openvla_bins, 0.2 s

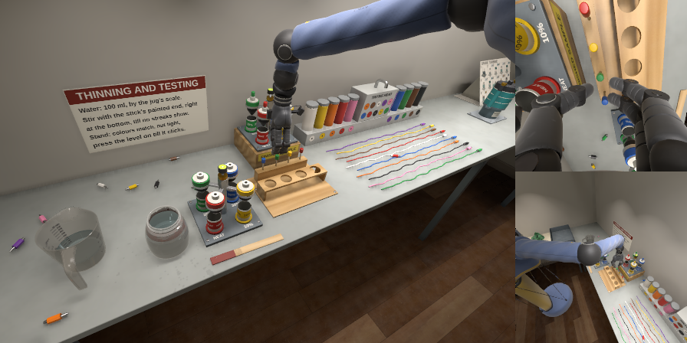R 71 -96 976, -7 76 64, 22 64 -74, 25, tips 0 -25 177, 15 23 178, -15 23 178. Base. Camera 695, 7 -77 -63

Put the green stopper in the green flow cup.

128 128 129 128 128 128 42 128 128 128 128 128 128 128 128 128 128 128 128
